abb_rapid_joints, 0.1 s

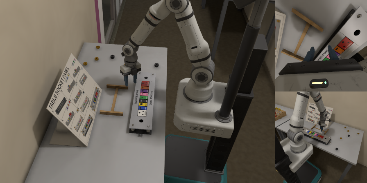R joints 4 20 130 10 32 33, 444 -8 92, -2 9 -100, -72 -70 -5, 46. Torso joints 480. Base. Camera 179 1176 1145, 14 -72 -68, -98 -20 1
MoveAbsJ [4.2,19.9,130.0,9.8,32.2,33.1], vmax, fine, tool0;
g_MoveTo 46.5;
Set_torso [479.7];
Set_base [0.0,0.0,0.0];

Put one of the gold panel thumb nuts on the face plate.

MoveAbsJ [10.1,26.0,118.9,5.9,41.7,8.7], vmax, fine, tool0;
Set_base [0.2,0.0,0.0];
